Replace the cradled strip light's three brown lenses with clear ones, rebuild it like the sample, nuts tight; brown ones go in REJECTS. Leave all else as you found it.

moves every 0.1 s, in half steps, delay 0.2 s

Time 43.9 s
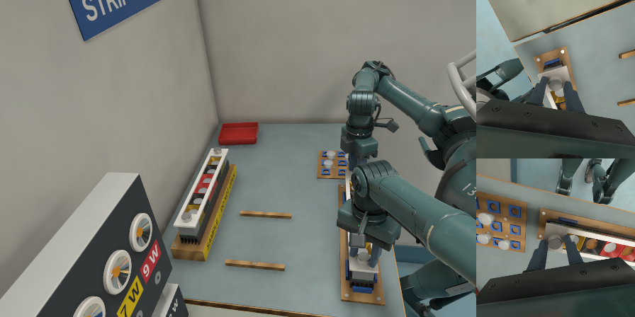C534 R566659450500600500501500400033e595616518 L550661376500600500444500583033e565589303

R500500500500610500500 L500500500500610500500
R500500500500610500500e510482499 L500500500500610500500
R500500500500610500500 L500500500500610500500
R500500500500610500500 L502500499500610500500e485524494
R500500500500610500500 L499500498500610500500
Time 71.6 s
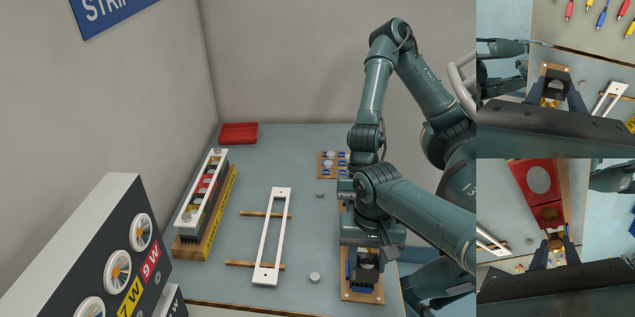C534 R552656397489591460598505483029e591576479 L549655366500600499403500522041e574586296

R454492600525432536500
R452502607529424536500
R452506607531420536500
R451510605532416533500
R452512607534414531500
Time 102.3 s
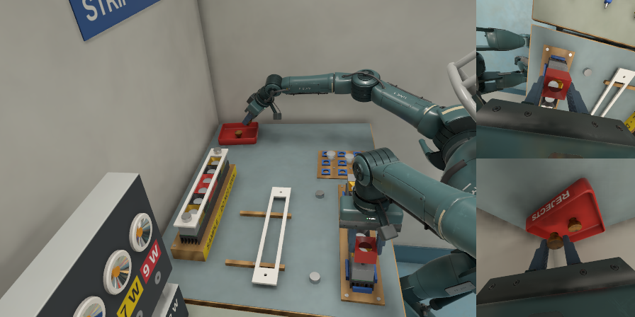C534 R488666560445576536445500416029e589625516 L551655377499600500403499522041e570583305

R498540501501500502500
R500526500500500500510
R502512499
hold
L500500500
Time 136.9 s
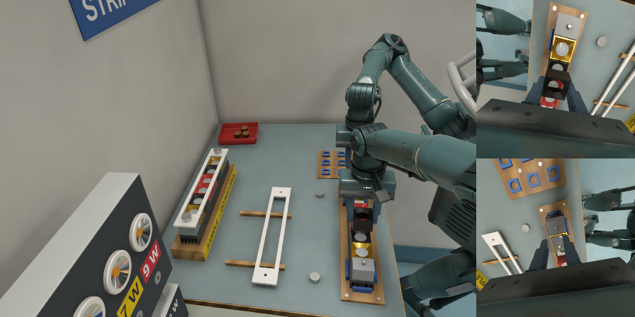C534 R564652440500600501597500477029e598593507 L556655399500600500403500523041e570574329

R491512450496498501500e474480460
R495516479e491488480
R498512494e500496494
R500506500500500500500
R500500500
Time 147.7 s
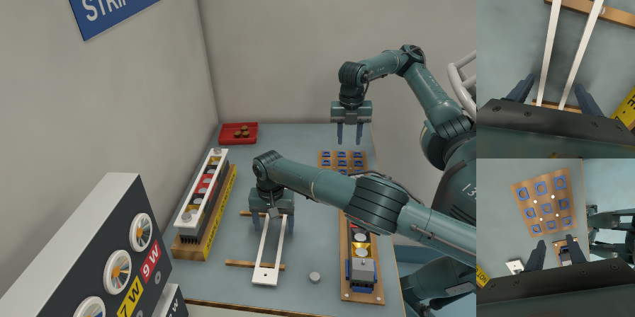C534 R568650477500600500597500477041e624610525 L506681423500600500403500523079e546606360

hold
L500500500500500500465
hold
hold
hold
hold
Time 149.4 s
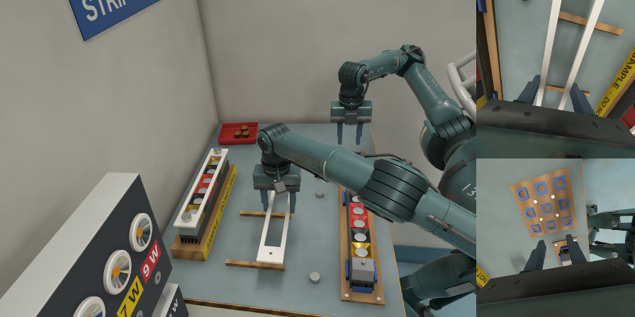C534 R568650477500600500597500477041e624610525 L512660421499600500403499523057e551596357

L610492482
L610494482
L610494482
L608496482
L592506485499498498500
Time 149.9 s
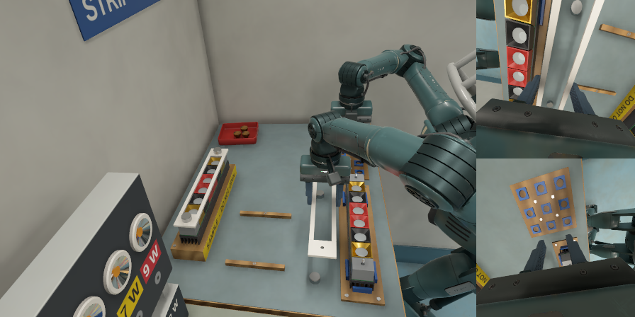C534 R568650477500600500597500477041e624610525 L544655416499600500403499523057e564578345

L570518489
L538526493
L513524500
L501516502
hold
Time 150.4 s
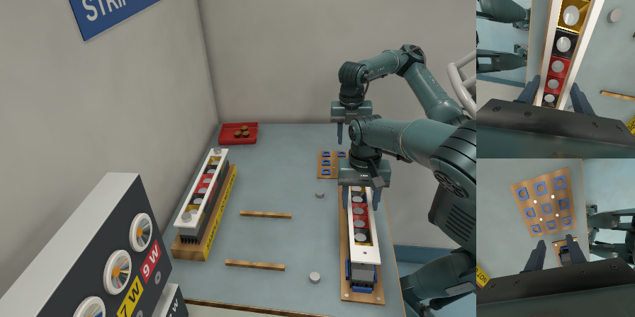C534 R568650477500600500597500477041e624610525 L559659413500600500402500522057e569575343

hold
hold
L500498500
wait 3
L500504500
L498510501500502500500
L497510499
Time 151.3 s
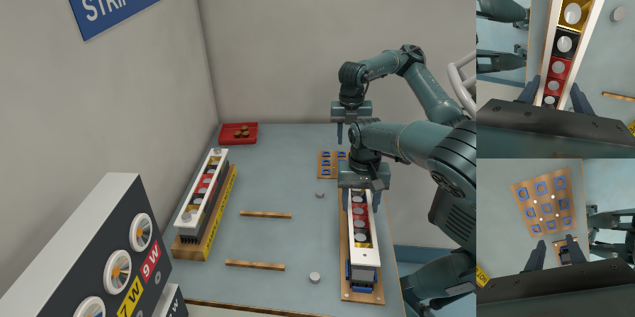C534 R568650477500600500597500477041e624610525 L559660413500600500402500522057e568575343

L497508499
L502506499
L504506501
L503506501
L498506501
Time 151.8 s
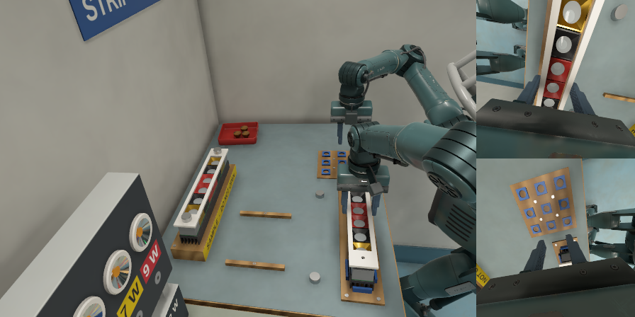C534 R568650477500600500597500477041e624610525 L559663413500600500403500523057e568575344

L496506499
L495506498
L497504499
L500504500
hold
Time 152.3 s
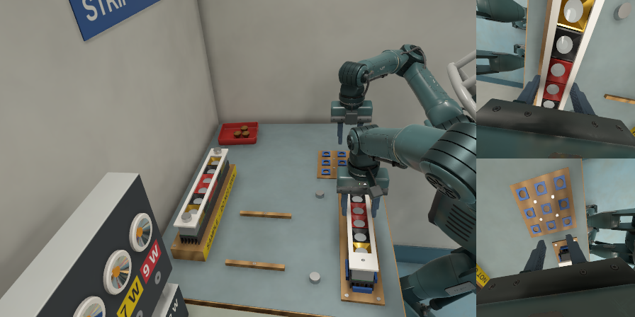C534 R568650477500600500597500477041e624610525 L559664413501600500403500523057e567576344

L503504501
L503506503
L505506502
L500502500
R500500500 L497502499
L497504499
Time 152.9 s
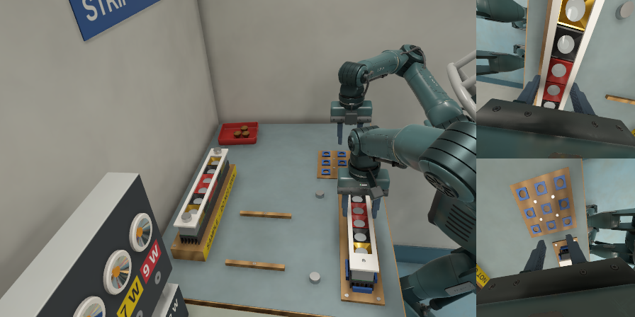C534 R568650477500600500597500477041e624610525 L559665413500600500403500523057e567576345

L497504499
hold
hold
L500504500498500501519
hold
hold
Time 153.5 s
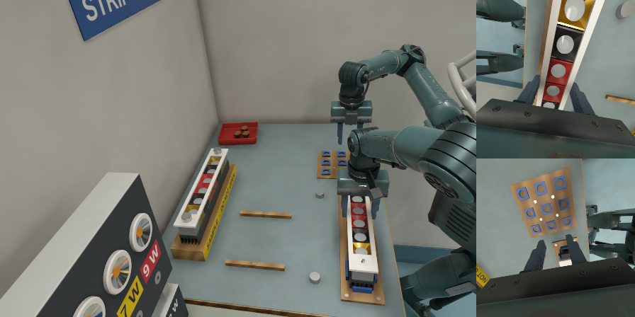C534 R568650477500600500597500477041e624610525 L559665413500600500403500523058e567576345

hold
hold
hold
R497500497500490500500 L500490500
R491502492500474500500 L500472500
R482504483500448500500 L489460487500500500464
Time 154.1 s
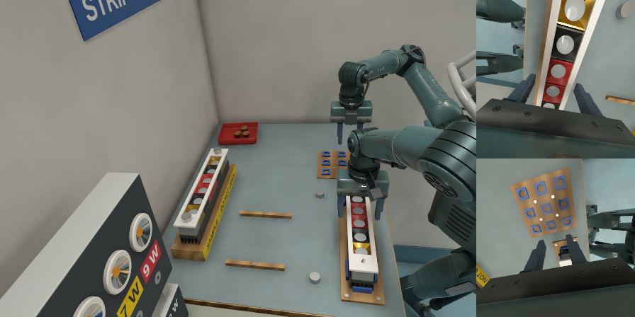C534 R568650477500600500597500478041e623610525 L559666413500600499403500523076e567576345

R471508476499422498500 L468458467
R464510470499406498500e459478484 L446468447
R462510469500400500500e458480483 L431486435
R464508470500400500500e456486483 L426500430
R464508470499400498500e454492484 L425504428500500500500
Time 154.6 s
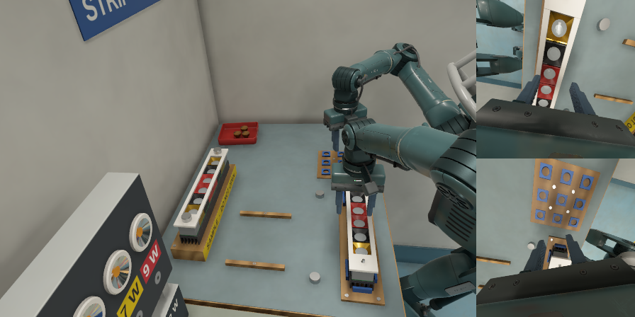C534 R562652472501600500595499531041e616607522 L552657407500600500403500523053e567575337

R464510468497398499500e454494482 L424506427
R464510468498398501500e456498481 L424508427
R462508471500398500500e456500481 L438522441
R462508471500398500500e455502479 L459542461
R467512471498400501500e457506481 L478550480
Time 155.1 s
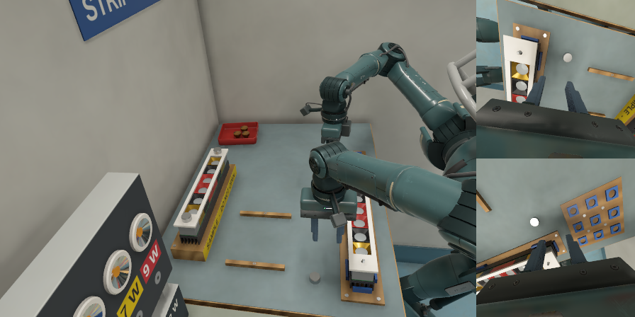C534 R551654463500600500522500598041e601604516 L530658386500600500403500523040e562583319

R470516474498400501500e463512485 L492538494
R476522479500398500500e466516488 L498522501
R482528483500398500500e472520493
R488530489500406500500e480522498
R494530494499418498500e485524501
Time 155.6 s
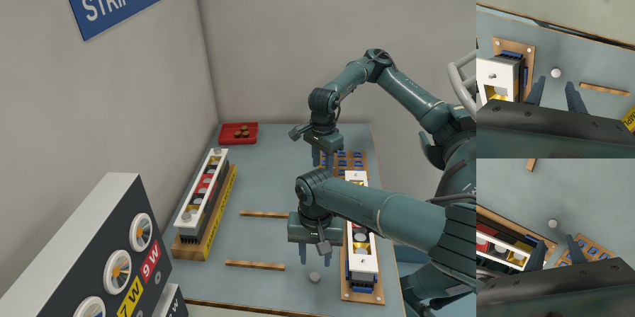C534 R544658457500600501441500581041e593607513 L526667382500600500403500523040e560586319

R497526497500438500500e492518503
R498518501498460501500e499510503
R500510500500478500500
R500504500500490500500
R500502500500498500500
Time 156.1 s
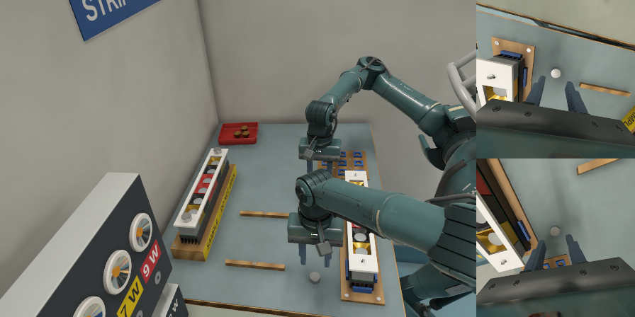C534 R542665455500600500403500525041e589612513 L526668382500600500403500523040e560586319

hold
hold
hold
R502516499500500500497 L500518500500500500497
R502536499 L499538498
R502554499 L497556499
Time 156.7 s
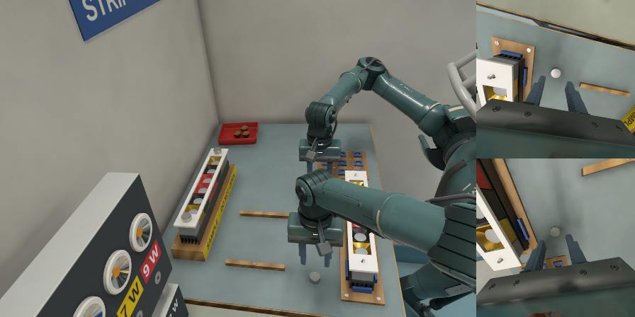C534 R542666455500600500403500523041e589612513 L526667382500600500403500523040e560586319

R502560499 L498560501
R502550499 L500548500
R500532500 L499530498e487516500
L500514500e490512497
R500504500 L500504500
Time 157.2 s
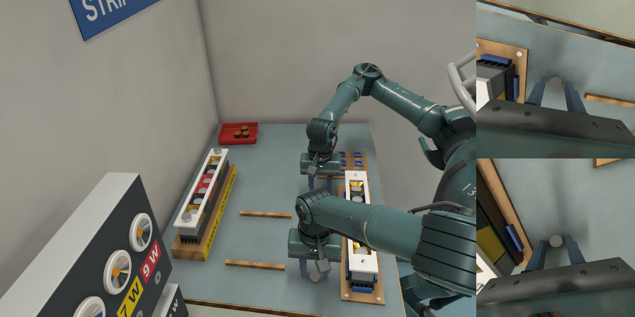C534 R542679455500600500403500523038e588618514 L526681382500600500403500523037e555591321

hold
hold
R500500500500500500477 L500500500500498500477
hold
hold
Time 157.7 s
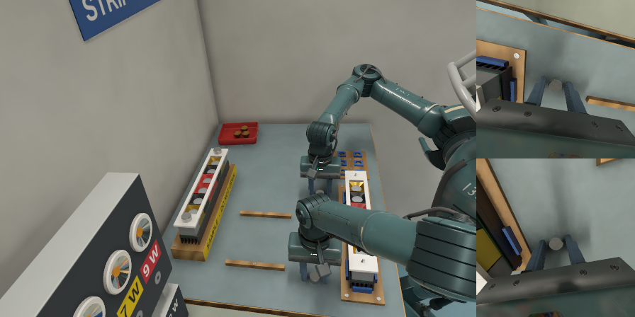C534 R542680455500600500403500523035e588618514 L526682382500600500403500523037e554592320

hold
hold
hold
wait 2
R500488500500484500500 L500484500
R500474500500464500500 L500464500
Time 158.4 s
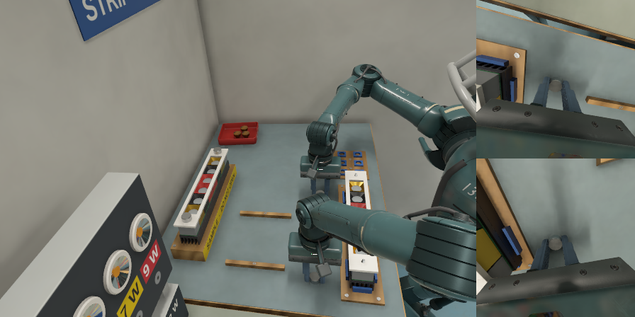C534 R542680455500600500403500523025e588618514 L526682382500600500403500522024e554591320

R500452500500440500500 L500436500
R501436502499418498500e508478497 L502416499500502500500
R501428502499408498500 L508406499
R500428500502404499500 L516406497
R506432498502404499500 L533414493
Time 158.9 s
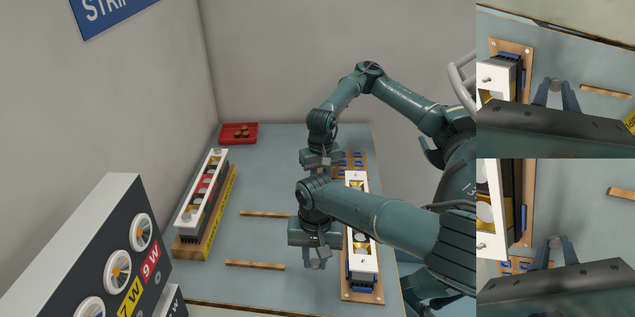C534 R542667455500600500407500464025e589614514 L526664382500600500403500523024e560586317

R511436496499404498500 L553428488
R520444495499404498500e506488498 L573450484
R530452494500404500500e508488499 L583472482499502498500
R541462490500404500500e510496505 L579486484
R549470490499404498500e509502508 L563496485
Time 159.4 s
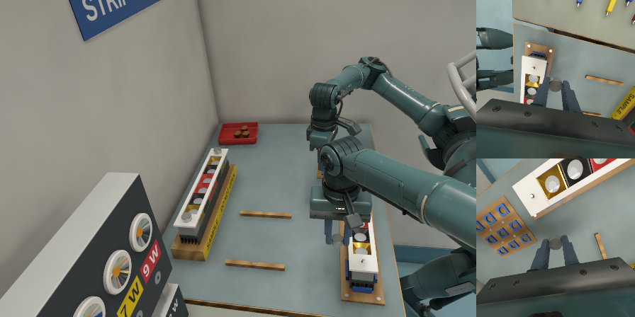C534 R547650454500600500470500405025e590611513 L541648378499600500403499523024e572580309

R559480488501404497500e511502509 L537508492
R565486486502406499500e514502510 L514514497
R559490486500418500500 L502510499
R547496490499434498500 L500504500
R530508494499458498500
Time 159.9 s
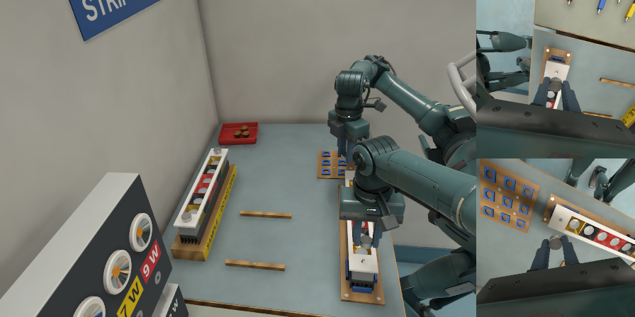C534 R562645451499600501553501415025e594612515 L550649376500600499403500523024e575579306

R514516497499482498500
R504512499500494500500
hold
hold
hold
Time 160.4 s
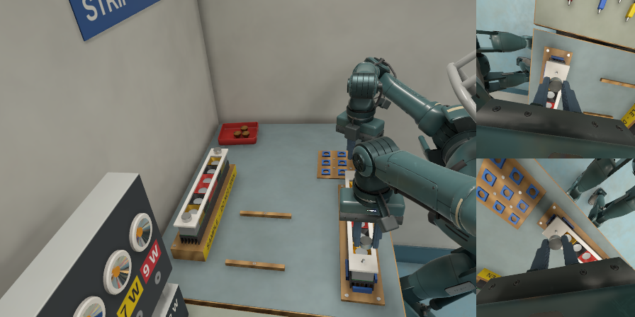C534 R566647450500600500569501428025e594614516 L550649376500600499403500523024e575579306

R500500500
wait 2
R500512500 L497512499
R499526498 L497526497
R499538498 L497538497
R502542499 L499542498
R502534499e504508505 L499536498
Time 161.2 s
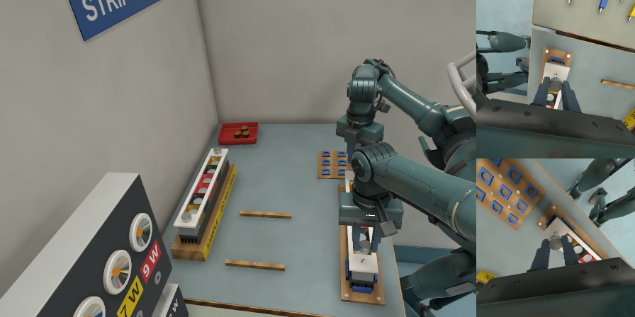C534 R566651450500600501569501427025e594615517 L550653376500600499403500523024e574580306

R500522500500502500500 L500524500500502500500
R500512500500516500500 L500514500500514500500
R500512500500532500500 L500510500500532500500
R500510500500552500500 L500510500501552502500
R500508500500562500500 L499510498501560502500e485518494
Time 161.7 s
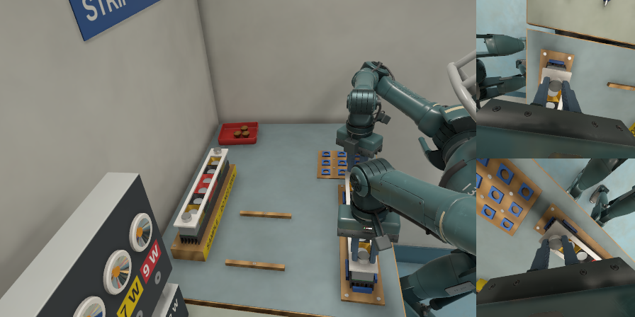C534 R566658450500600501562500422025e594617518 L550660376500600500405500531024e571582306

R500506500500542500500 L497508499500542500500e490510497
hold
R501502502500502500500
hold
R500502500500506500500 L497504499500506500500
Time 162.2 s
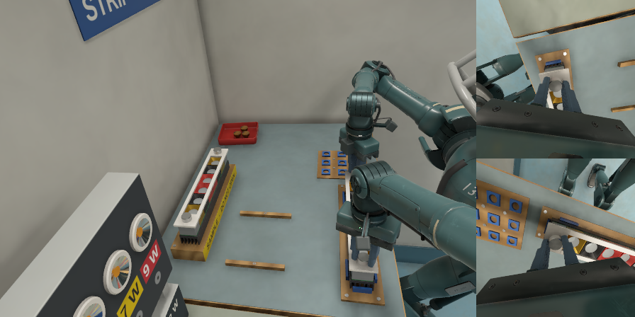C534 R566659450500600500533500406025e594617518 L550661376500600500421500561024e569585305

R502502499500542500500 L497504499498544501500
R502502499500582500500e508486499 L497504499499584503500
R502502499500602500500 L497504499501602502500
R502502499500606500500e510482499 L499504498500604500500
R502502499500606500500 L499504498498606501500e480526492
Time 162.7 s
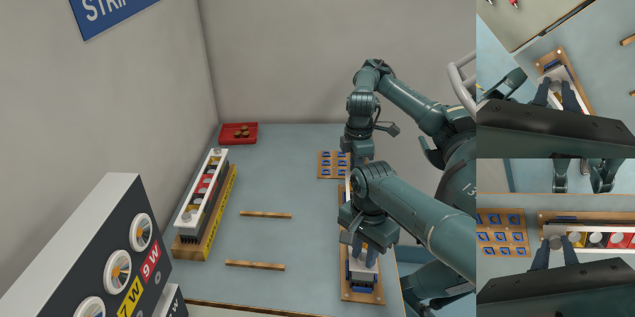C534 R566659450500600500483500402025e596615518 L550661376500600500460500592024e565589303

R502502499500606500500 L499504496501608502500
R501502497500606500500 L499504496501606502500
R501502497500606500500e508484497 L499504496498606501500e484524495
R501502497500606500500 L499504496498606501500
R499502498500606500500e509482497 L499504496498606501500
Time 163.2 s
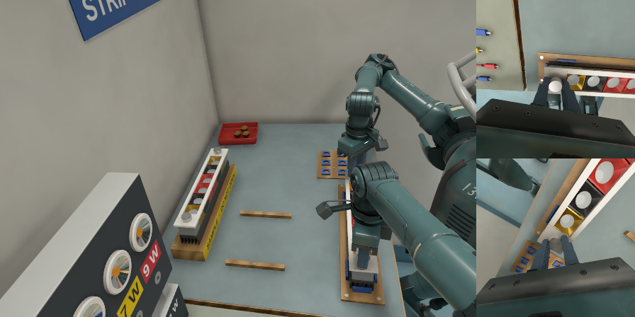C534 R566659450500600500413500451025e597612517 L550661376500600501546500589024e561596301

R499502496500606500500 L499504496498608501500
R499502496501606502500 L498504494499608503500e488522496
R499502496501606502500 L498504494499606503500
R499502496501606502500e509480495 L498504494499606503500
R499502496501606502500 L496504495498606501500
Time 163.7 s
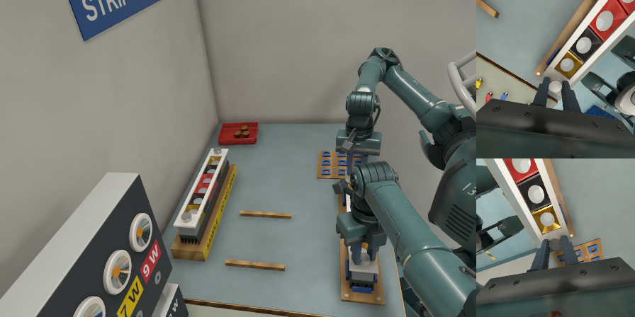C534 R566659450501600500411501546025e600607517 L550661377500600501599500510024e557602300

R497502497501606502500e510478492 L496504495498606501500e489520499
R497502497501606502500 L496504495499606503500
R497502497501606502500 L496504495499608503500
R497500499501606502500e509476490 L496504495499608503500e492520503
R497500499501606502500 L495504498499606503500
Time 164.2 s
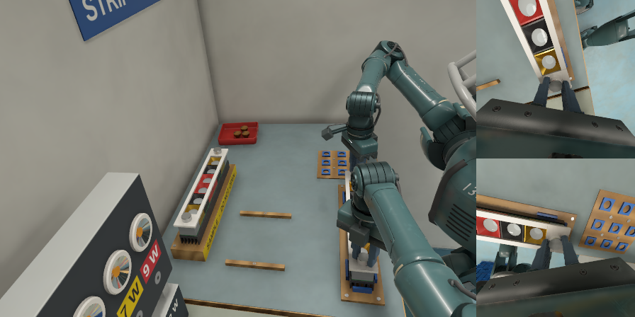C534 R567659450500600499499501600025e603601515 L551661377500600501555500417024e553609300

R497500499501606502500 L495504498499606503500
R497500499500606500500e510474486 L495504498500606500500e492520501
R497500499500606500500 L495504498500606500500
R497500499500606500500 L495504498501606502500
R498500501502606499500e511472483 L496504499501608502500e492518503
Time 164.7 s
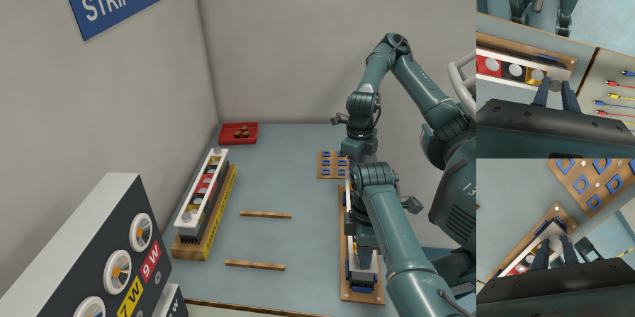C534 R566659449500600499583501556025e606595512 L551661376501600500461501408024e551614301

R498500501502600499500 L496504499500600500500
R500500500500564500500 L496504499500562500500
L496504499501524502500
R500500500
hold
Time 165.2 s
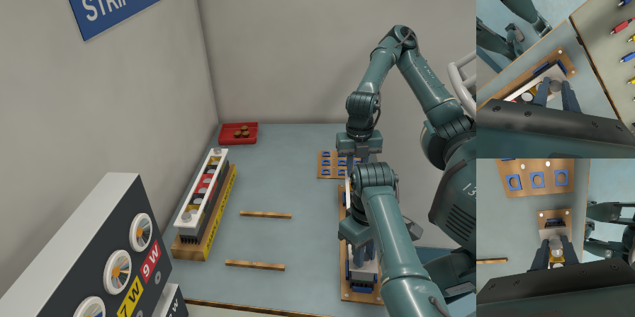C534 R566659449500600500600500491025e608590510 L551661376500600500412501453024e549618301

R500500500500500500510 L496504501498498501510
R500500500500500500509 L496504501498498501509
hold
R500500500
R500500500500492500500 L502498499500492500500
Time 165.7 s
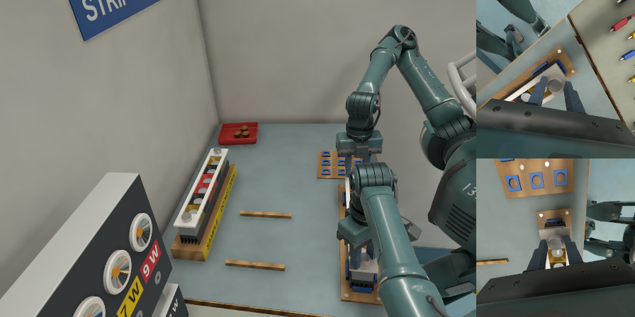C534 R566659449500600500600500491034e608590510 L550661377500600499412500453033e549618302

R500500500500454500500 L500498500500454500500
R500500500500412500500 L500500500500412500500e509480495
R500502500500392500500 L500500500501392502500
R498502501500390500500e487522511 L500500500501388502500
R500500500500390500500 L500500500502388499500
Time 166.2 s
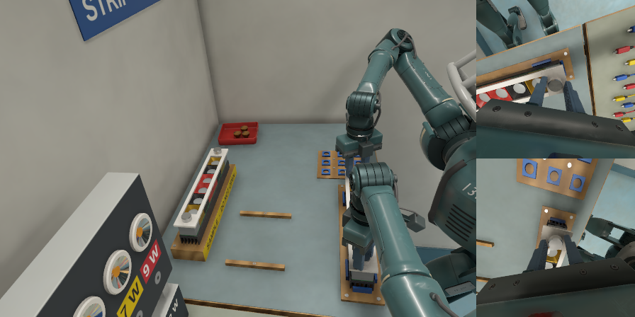C534 R566659449500600500590501544034e606595512 L550661376500600500449500414033e550615301

R500500500500388500500 L499500498502388499500
R500500500500388500500 L500500500500388500500e511478496
R500500500500388500500 L500500500500388500500
R500500500500388500500e491516505 L500498500500388500500
R500500500500388500500 L500500500500388500500
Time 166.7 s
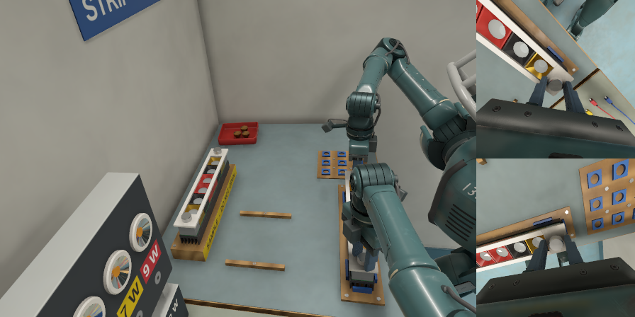C534 R566659449500600500508500600034e603601515 L550661376500600500548500412033e553609300

R500500500500388500500 L500500500500388500500e513474500
R500502500500388500500 L500500500502388499500
R499500498500388500500 L500498500502388499500
R500500500502388499500e490514501 L500500500500390500500e513474502
R500500500500390500500 L500500500500390500500
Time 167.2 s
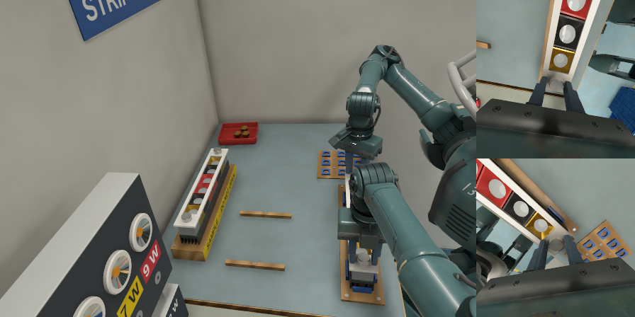C534 R566659449500600500424500565034e601605516 L550661376500600500599500487033e556605300

R500500500499388498500 L500500500500388500500
R500500500499388498500e492516503 L500500500500388500500e516472505
R498500501500388500500 L500500500500388500500
R500500500500388500500 L500498500500388500500
R500502500500388500500e492516501 L500500500501388497500e520470508
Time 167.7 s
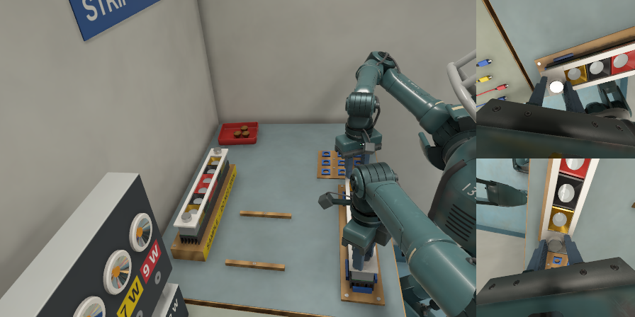C534 R566659449500600500409500458034e597611517 L550661376499600500553500585033e560596301

R500500500500388500500 L501500502501388497500
R500500500500388500500 L500498500500388500500
R500500500500390500500e494512500 L500500500500388500500
R500500500500390500500 L500500500500388500500
R500500500500388500500 L500500500499390498500e525466517
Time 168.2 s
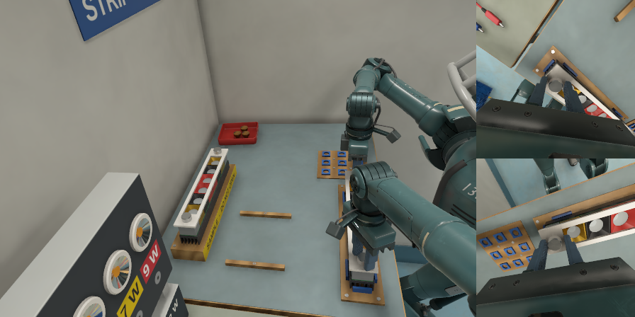C534 R566659449500600500490500400034e595615518 L550661376500600500453500588033e566589303

R500502500502396499500 L500500500499398498500
R500500500502434499500 L500498500500434500500
R500500500500476500500 L500500500
R500500500 L500500500500496500500
R500500500500500500481 L500500500500500500481
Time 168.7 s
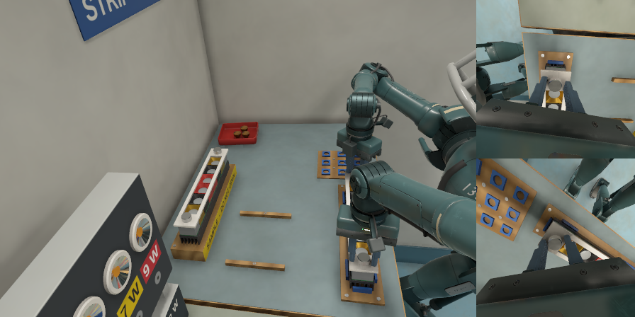C534 R566659449500600500557500418034e594618518 L550661376500600500407500537033e570582306

hold
hold
hold
R500500500500508500500 L498500501500508500500
R500500500500546500500e507488502 L498500501500546500500
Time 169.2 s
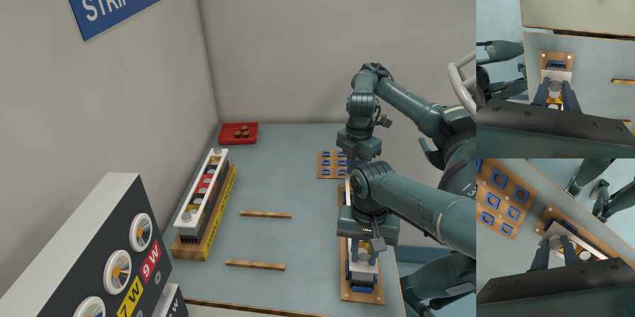C534 R566659449500600500558501418025e594618518 L550661376500600499407500536024e570582306

R502500499500588500500 L498500501500588500500
R501500497500608500500 L498500501501610502500
R501500497500612500500e509482501 L498500501501612502500
R501500497498612501500 L500502500500612500500e480528490
R501500497500612500500 L500502500501612502500
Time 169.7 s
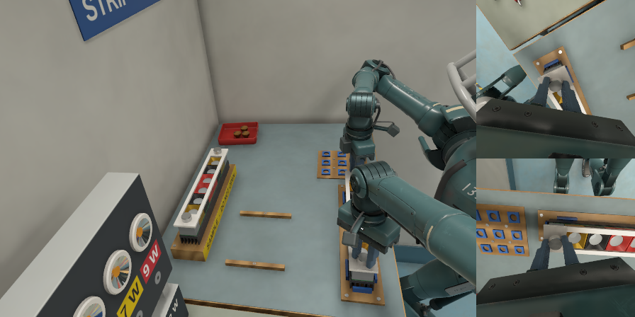C534 R566659450500600501486501401025e595615518 L550661376500600499457501590024e565589303

R501500497500612500500 L500502500501612502500
R501500496498612501500e510482499 L499502498500612500500
R501500496500612500500 L499502498500612500500
R501500496500612500500 L499502498501612502500e485526494
R501500496499612503500 L499502498500612500500
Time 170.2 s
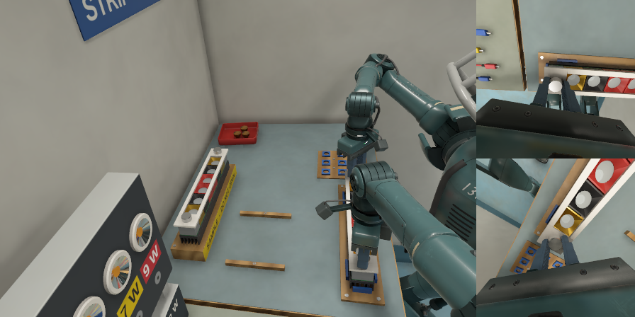C534 R566660450501600500408501462025e598611517 L550661376500600500556500583024e560597301

R499500496501612502500e509480497 L499502498500612500500
R498500494500610500500 L499502496500612500500e488522496
R498500494499612503500 L499502496500612500500
R498500494499612503500 L499502496501612502500
R499500496501612502500e511480494 L499502496501612502500e489522499
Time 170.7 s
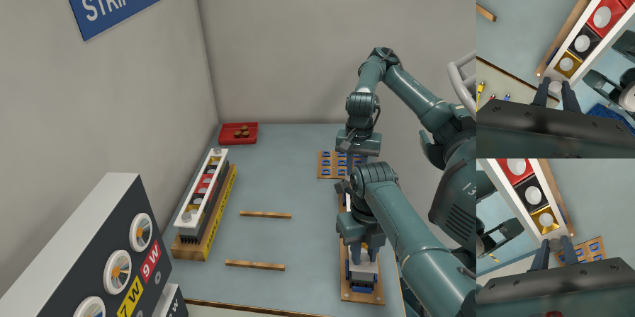C534 R566660450500600500420500560025e600606516 L551661377500600500600500493024e556604300

R497500497501612502500 L499502496498612501500
R497500497501612502500e512476492 L499504496499612503500
R497500497501612502500 L499504496499612503500
R497500497501612502500e511476490 L499504496500612500500e492520501
R497500499501612502500 L497504497500612500500
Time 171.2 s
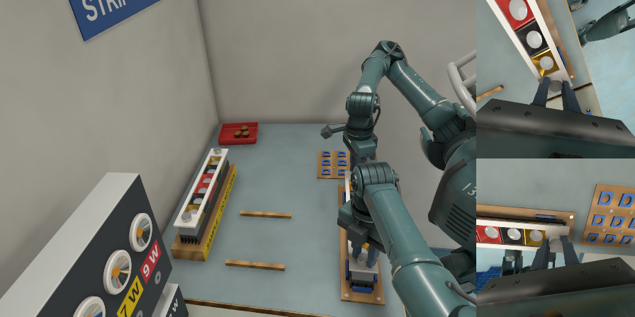C534 R567660450500600500512500599025e603601515 L551661377500600500545500411024e553610300

R497502499501612502500e511474488 L497504497498612501500
R497502499503612501500 L497504499498612501500
R497502499500612500500 L497504499500612500500e492518503
R500502500500612500500e514472485 L499504498500612500500
R500502500500604500500 L499504498500604500500
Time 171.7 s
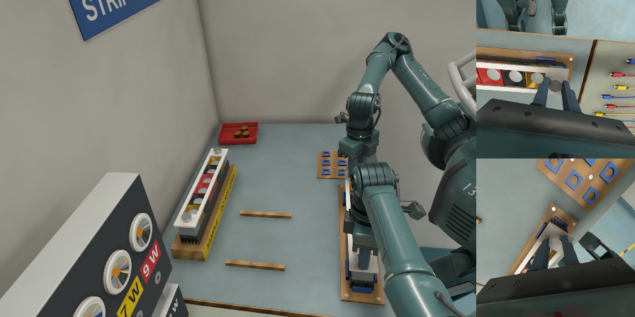C534 R566660449500600500592500540025e606594512 L551661376501600500445501416024e550615301

R500502500500566500500 L499504498500566500500
hold
hold
hold
R500502500502500499510 L500504500500500500510
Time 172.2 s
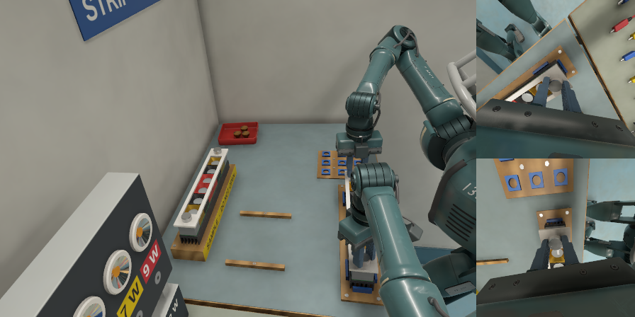C534 R566660449500600500600500491025e608591510 L551661376501600500412501453024e549618301

R500502500502500499508 L500504500500500500508
R500500500500498500500 L500502500
hold
R500500500500474500500 L500500500500474500500
R500500500500430500500 L500500500500430500500
